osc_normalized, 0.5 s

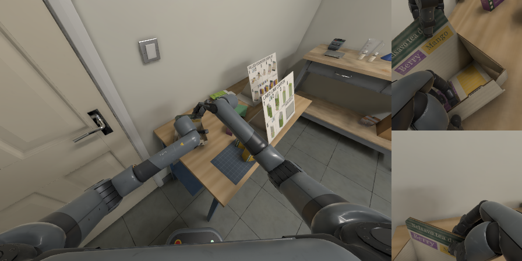R 670 -24 139, -12 56 -82, 98 19 -2, 0, tips 19 45 121, 25 59 124, 6 57 124, -13 55 121. L 550 15 50, -20 -2 -98, -97 -10 20, 0, tips 17 -36 108, 24 -52 107, 6 -45 63, -14 -43 57. Base. Camera 123 -3 640, 67 -3 -75, -4 -100 0

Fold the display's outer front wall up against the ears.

[-0.063, -0.004, -0.002, 0.000, 0.000, 0.000, 1.00, 0.000, 0.000, 0.000, 0.000, 0.000, 0.000, 0.000, 0.000, 0.000, 0.000, 0.000, 0.000, 0.060, 0.002, 0.011, -0.024, 0.103, -0.001, 1.00, -0.020, 0.122, 0.058, 0.005, -0.111, 0.095, 0.000, 0.000, 0.000, 0.000, 0.000, 0.000, 0.000, 0.000, 0.000]
